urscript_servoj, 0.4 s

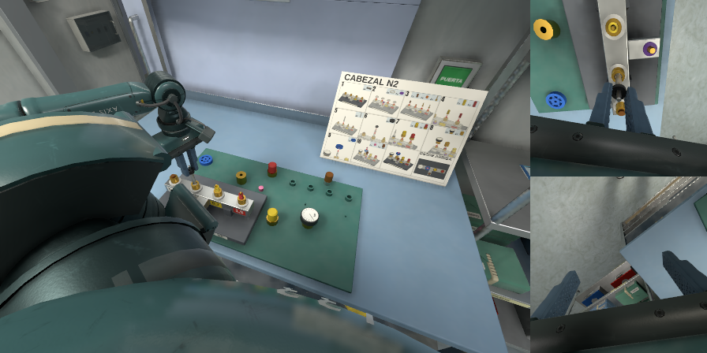R joints 117 56 -95 121 -68 97 -114, 358 -214 330, 0 0 -100, 0 100 0, 110. L joints 101 117 -106 122 -98 88 -76, 229 506 156, -1 1 -100, -99 -14 1, 18. Torso joints 494. Base. Head 47 46. Camera 84 59 563, 47 51 -72, 73 -68 0
servoj([2.0390, 0.9854, -1.6527, 2.1171, -1.1886, 1.6989, -1.9956]) # right
rq_move(0) # right
servoj([1.7654, 2.0368, -1.8508, 2.1208, -1.7046, 1.5378, -1.3296]) # left
rq_move(213) # left
set_torso([0.494])
set_base([0.000, 0.000, 0.0000])
set_head([0.8233, 0.7989])

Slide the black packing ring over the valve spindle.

servoj([1.7605, 2.0352, -1.8632, 2.1183, -1.7114, 1.5226, -1.3290]) # left
rq_move(227) # left
set_base([0.000, 0.000, -0.0001])
